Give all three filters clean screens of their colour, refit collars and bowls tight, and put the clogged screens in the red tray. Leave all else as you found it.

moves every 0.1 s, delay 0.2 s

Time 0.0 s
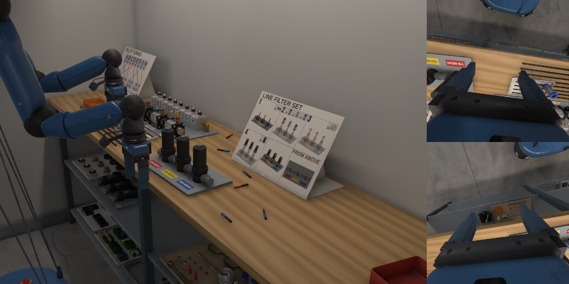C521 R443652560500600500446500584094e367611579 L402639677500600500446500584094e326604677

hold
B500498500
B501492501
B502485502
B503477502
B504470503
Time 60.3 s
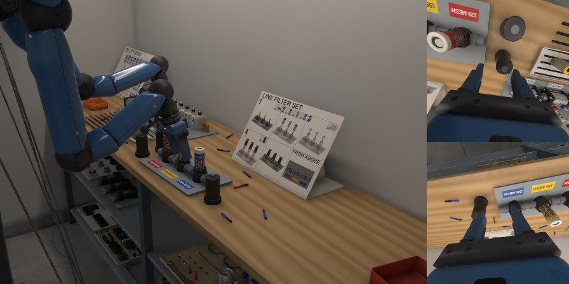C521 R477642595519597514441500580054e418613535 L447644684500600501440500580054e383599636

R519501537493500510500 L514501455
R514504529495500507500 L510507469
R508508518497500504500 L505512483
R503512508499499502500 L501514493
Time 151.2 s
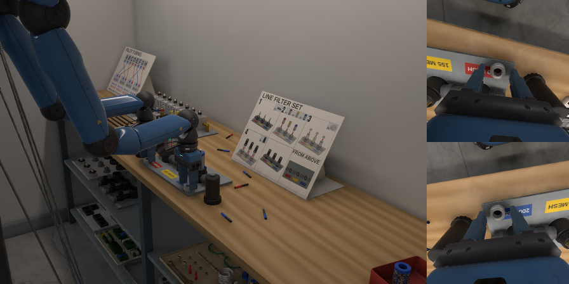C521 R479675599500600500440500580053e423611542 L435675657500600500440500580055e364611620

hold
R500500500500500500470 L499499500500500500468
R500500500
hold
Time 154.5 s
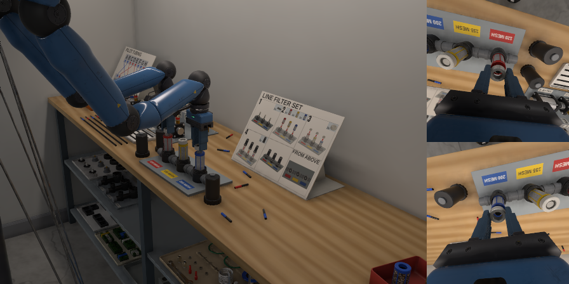C521 R488646617500600500440500580033e435601557 L455647661500600500440500580033e383601628

R499507499 L501507500
hold
hold
R500500500500500500500 L500500500
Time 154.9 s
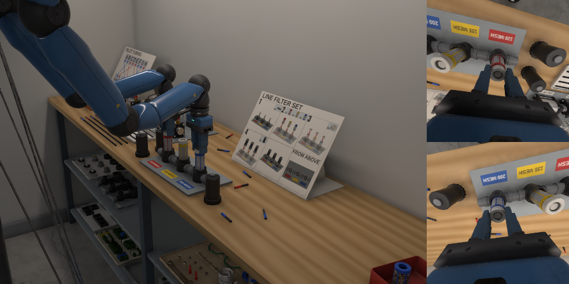C521 R488649617501600500440500580033e435602557 L455649661500600500440500580033e383601628

hold
hold
hold
R500500500500500500520 L500500500500500500520
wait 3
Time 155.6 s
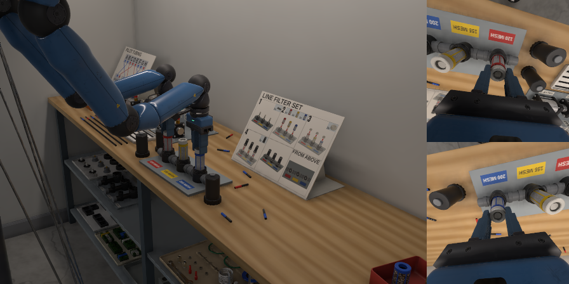C521 R488649617501600500440500580033e435602557 L455649661500600500440500580033e383601628

hold
hold
R500499499 L500499500
R499490498 L500493499
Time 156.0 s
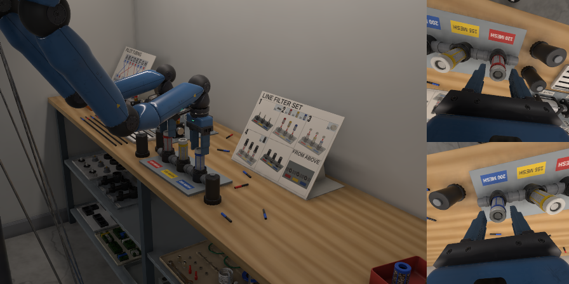C521 R488649617501600500440500580053e435602557 L455649661500600500440500580053e383601628

R497480495 L501485500500501500519
R492481485502500496500 L499481504
R485489472505500493500 L496481509
R479496460507500490500 L493486519
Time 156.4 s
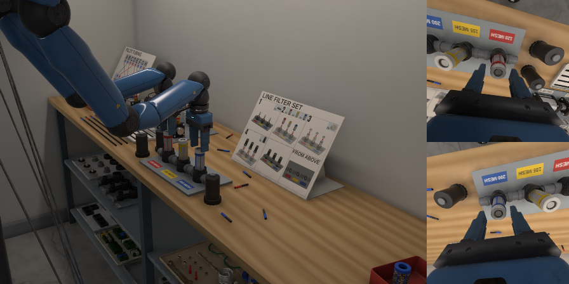C521 R487644615502600501440500580053e433604554 L455645661500600500441500580053e384601628

R475498453508500488500 L490493529
R473499451509500487500 L488499535
R473500451509500487500 L488504538
R474500451509500487500 L488511538
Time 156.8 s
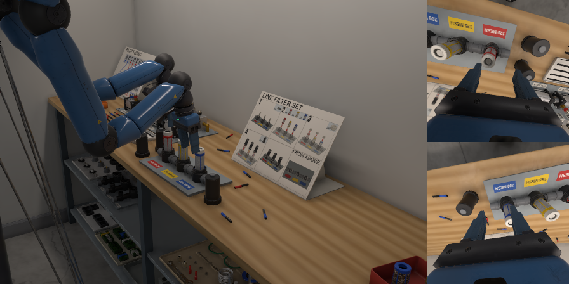C521 R479642600515598511440500580053e420612539 L452641669500600500441500580072e384600632

R475499451509500487500 L489517537
R475499452509500488500 L490519531
R477499456508500488500 L492517524
R481499465506500490500 L495513517
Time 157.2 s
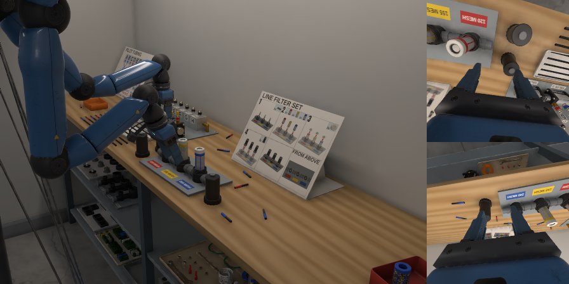C521 R468641578533591525440500580053e394615512 L447645686500600499441500580072e383597639

R487499477504500494500 L496509511
R494499488502500497500 L498505506
hold
hold
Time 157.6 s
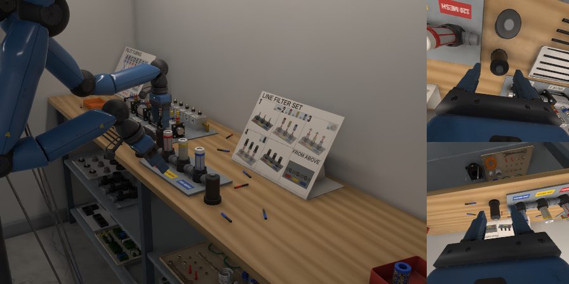C521 R460641562545582534440500580053e369605496 L443652694500600499441500580072e382596644

hold
hold
hold
hold
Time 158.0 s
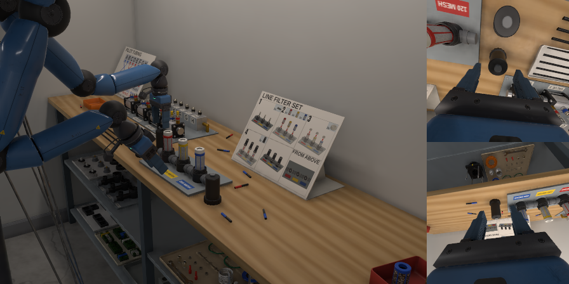C521 R460641562546582534440500580053e368605496 L444652694500600500441500580072e382596644

R499500500 L499499500
hold
hold
L500510500
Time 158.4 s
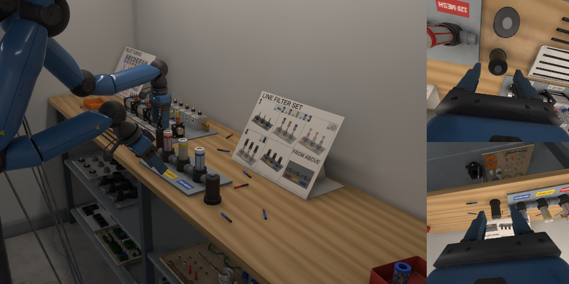C521 R460641562546582534440500580053e368605496 L444651694500600500441500580072e382596643

L500521500
L500526500
L500526500
L500527500
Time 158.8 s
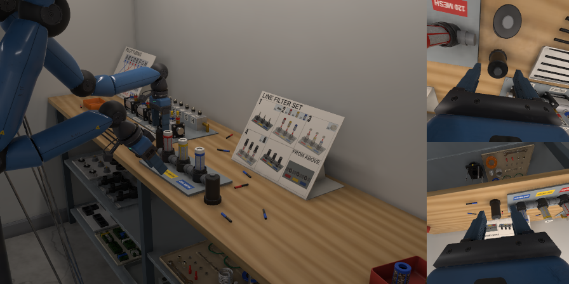C521 R460641562546582534440500580053e368605496 L444656694500600500441500580072e382596644

L500526500
L501522500
L501516500
L500509500
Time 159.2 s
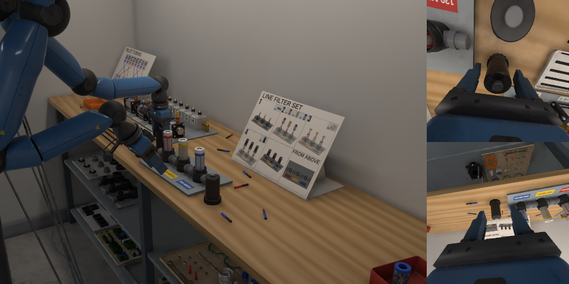C521 R460641562546582534440500580053e368605496 L444668694500600499441500580072e384594644

hold
hold
L500499500500500499465
hold
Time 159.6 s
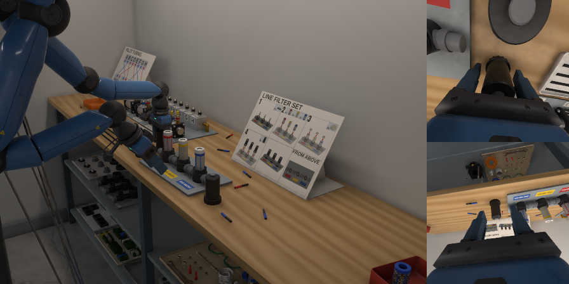C521 R460641562546582534440500580053e368605496 L444673694500600500441500580072e385593645

hold
hold
hold
hold
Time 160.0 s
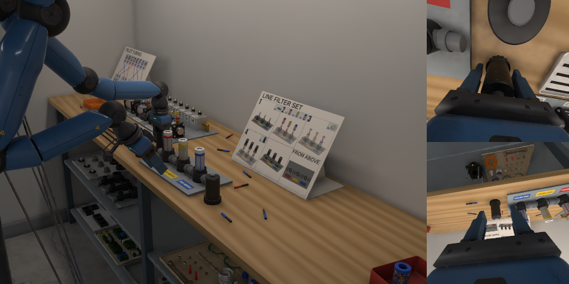C521 R460641562546582534440500580053e368605496 L444673694501600500441501580056e384594645

hold
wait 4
L501501500
hold
L500501500500500500500
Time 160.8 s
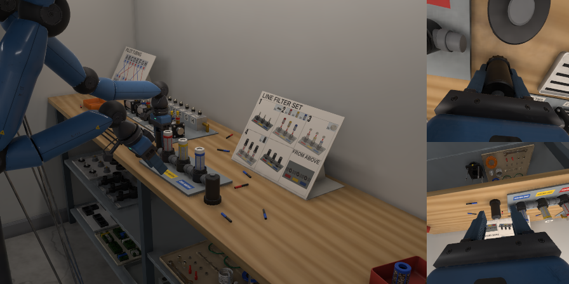C521 R460641562546582534440500580053e368605496 L444673694500600500441501580048e384593645

hold
L500498500
L500485500500499500500
L501470498500496500500
L504459490500483500500
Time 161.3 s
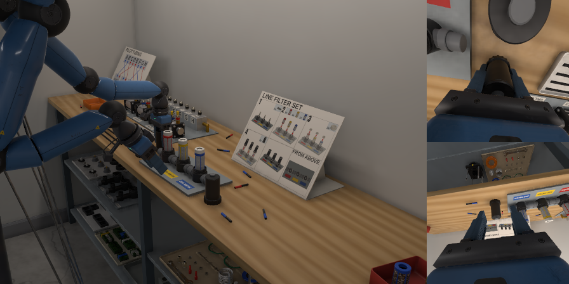C521 R460641562546582534440500580053e368605496 L444672694500600500440500580048e384594645

L508454481500467500500
L512452474500456500500
R500500499 L514452470499450501500
L515455468499447501500
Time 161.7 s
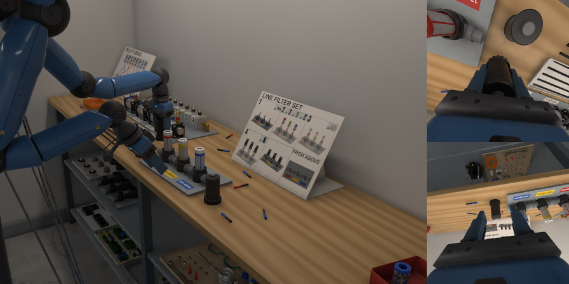C521 R460641562546582534440500580053e368605496 L446656691501600500421500562048e383597641

L516460466499447500500
L518472462500448500500
L520483457500449500500
L522492453500451500500
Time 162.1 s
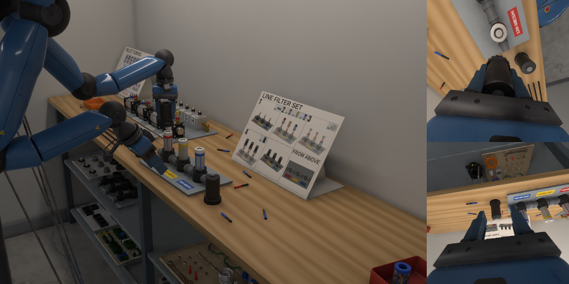C521 R460641562546582534440500580053e368605496 L454635675500600500402501478048e387596634

L522497452499452500500
L522501452499452499500
L522504453500451499500
L518508460500457500500
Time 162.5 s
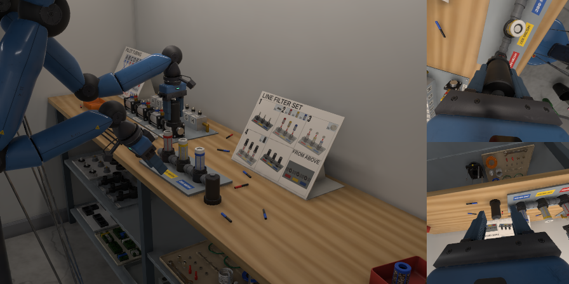C521 R460641562546582534440500580053e368605496 L464632654500600500443500418048e392596626

L513512472500467500500
L507510485500480499500
L502504495500492499500
L500501499499498500500
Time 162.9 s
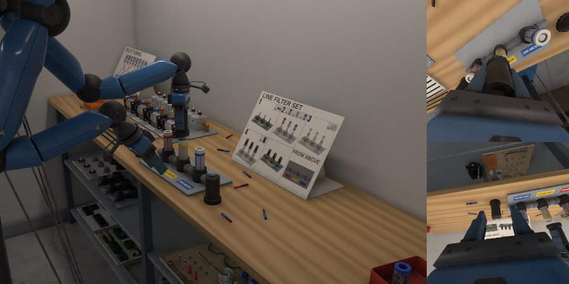C521 R460641562546582534440500580053e368605496 L471636640499600501494501400048e395595621

hold
L500499501
L500502500
L500507500
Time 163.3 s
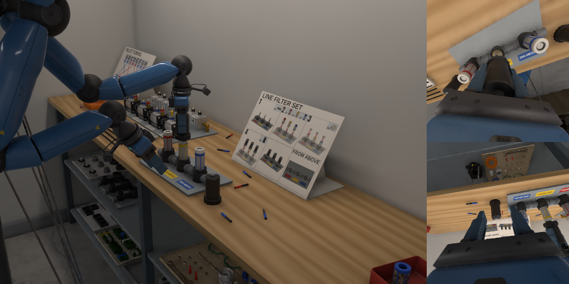C521 R460641562546582534440500580053e368605496 L471637638500600500502500400048e395595620

L499512500
L499516500
L499522500
L500527500
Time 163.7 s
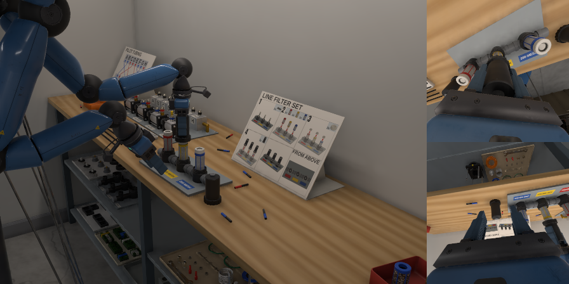C521 R460641562546582534440500580053e368605496 L471641639499600500502500400048e394595620

L500528500
L500524500
L500519500
L500514500
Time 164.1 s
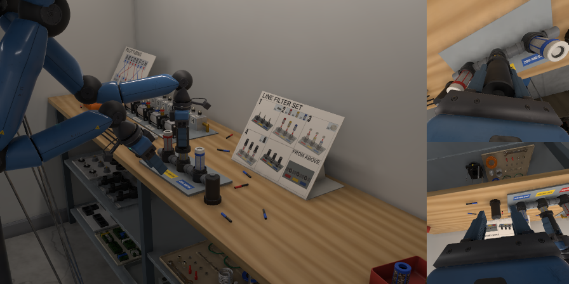C521 R460641562546582534440500580053e368605496 L471653639499600500502500400048e394596620

L499508500
hold
hold
L499501499500525500500
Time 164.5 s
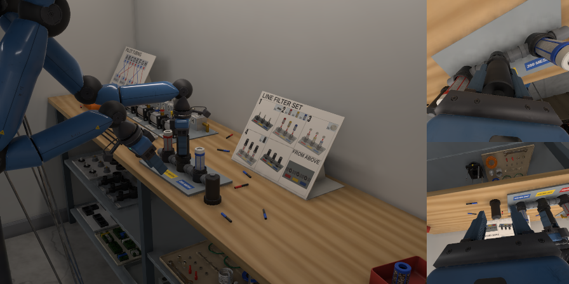C521 R460641562546582534440500580053e368605496 L471658639500600500502500400048e394596620

L499501499500550500500
L499501499500558500500
L500501500500559500500
L500501500500559500500
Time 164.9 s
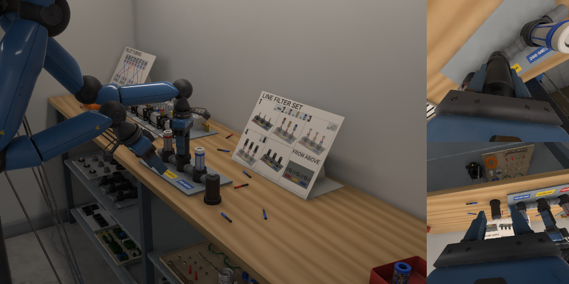C521 R460641562546582534440500580053e368605496 L471658639500600500465500406048e394596620

L500501500500559500500
L500501500500559500500
L500501500500559500500
L500501500500559500500
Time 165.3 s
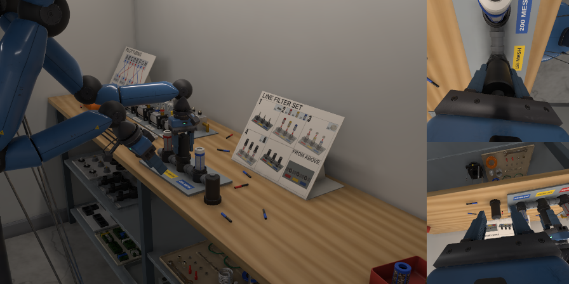C521 R460641562546582534440500580053e368605496 L471658639500600500402500480048e394596620

L500501500500559500500
L500501500500559500500
L500501500500559500500
L500501499500558500500
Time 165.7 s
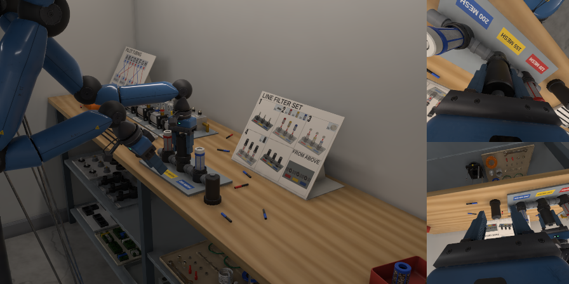C521 R460641562546582534440500580053e368605496 L471658639500600500423500564048e394596620

L500501499500558500500
L500501499500559500500
L500501499500559500500
L500501499500559500500
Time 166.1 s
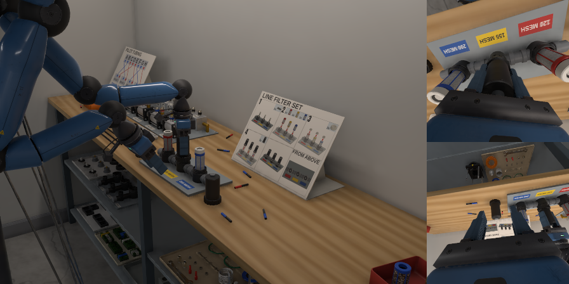C521 R460641562546582534440500580053e368605496 L471659639500600500502500600048e393596620

L500501499500559500500
L500501499500559500500
L500501499500559500500
L500501499500559500500
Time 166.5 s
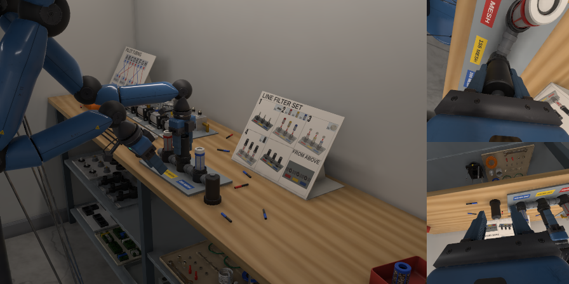C521 R460641562546582534440500580053e368605496 L471659639500600500580500560048e394596620

L500501499500559500500
L500501499500558500500
L500501499500558500500
L500501499500559500500
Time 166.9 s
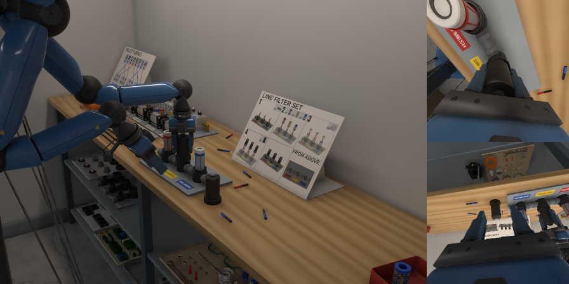C521 R460641562546582534440500580053e368605496 L471659639500600500597500475048e394596620

L500502499500555500513
L500502499500534500500
L499501499500512500500
hold
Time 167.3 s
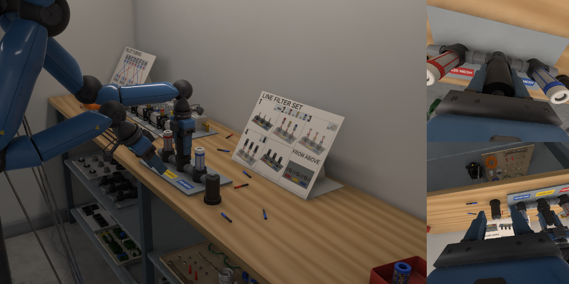C521 R460641562546582534440500580053e368605496 L471659639500600500548500412048e394596620

hold
hold
L500500500
hold
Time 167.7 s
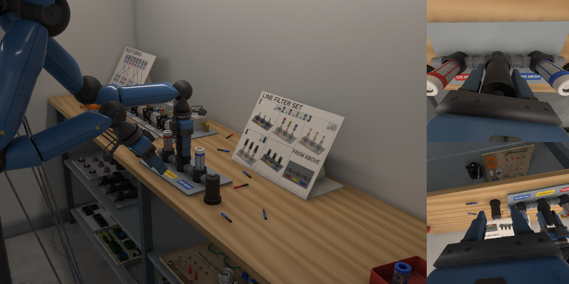C521 R460641562546582534440500580053e368605496 L471659639500600500543500410061e394596620

hold
L500500500500475500500
L500500500500450500500
L500499500500442500500
L500499500500441500500
L500500500500441500500
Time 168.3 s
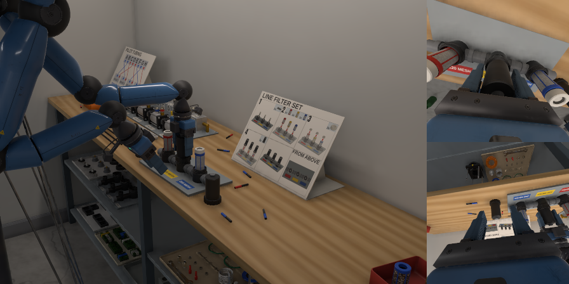C521 R460641562546582534440500580053e368605496 L471659639500600500581500441061e394596620

L500500500500442500500
L500500500500442500500
L500500500500441500500
L500500500500441500500
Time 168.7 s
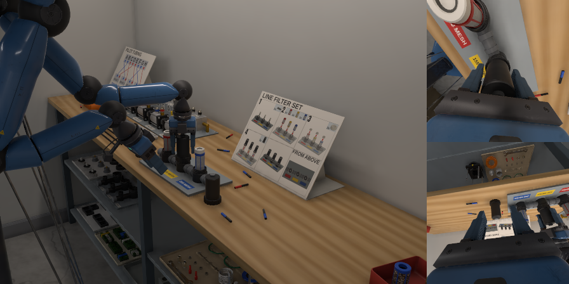C521 R460641562546582534440500580053e368605496 L471659639500600500597500526061e394596620

L499500500500442500500
L499499500500442500500
L500499500500441500500
L500500500499441500500
